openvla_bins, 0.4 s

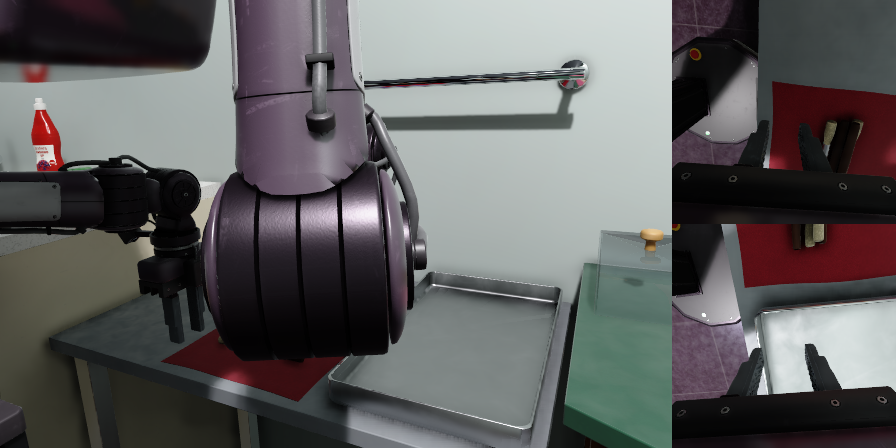R 34 117 640, 4 97 25, 47 -24 85, 46. L -224 157 751, 4 97 24, 47 -23 85, 32. Base. Camera 1104, -4 -97 -25

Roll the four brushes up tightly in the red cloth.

96 136 136 128 128 128 73 128 131 129 128 128 128 74 128 128 128
